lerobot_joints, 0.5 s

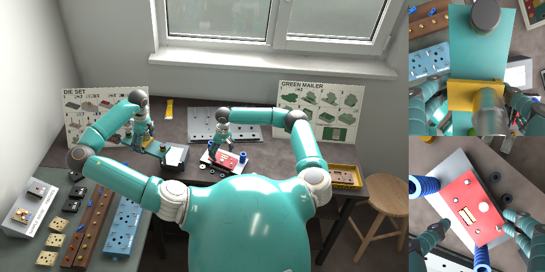R joints 111 37 -81 87 91 -84 -42, 514 -6 828, -1 -2 -100, -44 90 -1, 78, tips 0 -48 146, 12 47 147, -12 47 147. L joints 105 94 -61 110 -73 98 11, 455 333 989, 0 0 -100, 84 -54 1, 65, tips 0 41 145, 12 -41 146, -12 -41 146. Torso joints 395. Base. Camera -543 214 1979, 71 -9 -69, -12 -99 1
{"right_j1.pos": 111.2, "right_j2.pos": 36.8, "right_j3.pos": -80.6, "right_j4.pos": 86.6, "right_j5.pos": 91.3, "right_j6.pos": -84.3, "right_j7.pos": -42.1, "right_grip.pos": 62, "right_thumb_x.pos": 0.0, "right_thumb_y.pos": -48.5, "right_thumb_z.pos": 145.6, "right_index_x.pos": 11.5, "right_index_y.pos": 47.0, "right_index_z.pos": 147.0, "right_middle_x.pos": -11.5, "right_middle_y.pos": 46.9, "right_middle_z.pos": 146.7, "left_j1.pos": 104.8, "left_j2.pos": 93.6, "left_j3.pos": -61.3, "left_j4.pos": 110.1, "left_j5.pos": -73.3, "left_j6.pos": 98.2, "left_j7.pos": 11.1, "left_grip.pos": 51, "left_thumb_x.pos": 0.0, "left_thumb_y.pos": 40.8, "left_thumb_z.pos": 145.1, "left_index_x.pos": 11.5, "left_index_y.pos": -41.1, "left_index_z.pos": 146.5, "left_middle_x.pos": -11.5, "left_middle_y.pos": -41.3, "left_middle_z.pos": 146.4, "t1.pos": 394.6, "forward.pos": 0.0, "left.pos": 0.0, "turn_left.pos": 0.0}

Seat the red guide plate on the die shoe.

{"right_j1.pos": 111.9, "right_j2.pos": 36.4, "right_j3.pos": -82.7, "right_j4.pos": 84.8, "right_j5.pos": 92.9, "right_j6.pos": -83.9, "right_j7.pos": 8.3, "right_grip.pos": 62, "right_thumb_x.pos": 0.0, "right_thumb_y.pos": -48.4, "right_thumb_z.pos": 145.6, "right_index_x.pos": 11.5, "right_index_y.pos": 47.4, "right_index_z.pos": 147.0, "right_middle_x.pos": -11.5, "right_middle_y.pos": 47.4, "right_middle_z.pos": 146.6, "left_j1.pos": 104.9, "left_j2.pos": 93.6, "left_j3.pos": -61.2, "left_j4.pos": 110.1, "left_j5.pos": -73.1, "left_j6.pos": 98.5, "left_j7.pos": 11.2, "left_grip.pos": 40, "left_thumb_x.pos": 0.0, "left_thumb_y.pos": -6.0, "left_thumb_z.pos": 126.2, "left_index_x.pos": 11.5, "left_index_y.pos": -1.1, "left_index_z.pos": 135.4, "left_middle_x.pos": -11.5, "left_middle_y.pos": -0.3, "left_middle_z.pos": 133.5, "t1.pos": 396.4, "forward.pos": 0.0, "left.pos": 0.1, "turn_left.pos": 0.0}
